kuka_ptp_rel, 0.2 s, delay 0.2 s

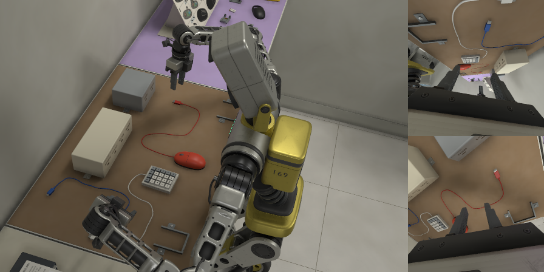R joints 81 68 -65 114 -83 100 -116, 391 -284 178, 3 12 -99, -30 -95 -12, 38. L joints 7 70 7 106 -60 90 -85, 361 301 165, 3 -75 -67, 95 -18 25, 70. Torso joints 360. Base. Camera -59 1112 1410, 16 -68 -72, -95 -30 7

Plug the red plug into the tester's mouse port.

R: PTP_REL {A1 -8.00, A2 7.50, A3 -4.86, A4 2.17, A5 -11.16, A6 -17.17, A7 -7.45}
L: PTP_REL {A1 12.79, A2 -3.73, A3 -13.19, A4 -1.74, A5 -8.87, A6 6.05, A7 -9.15}
L: GRIP(43.2)
SET_torso({t1 1.3})
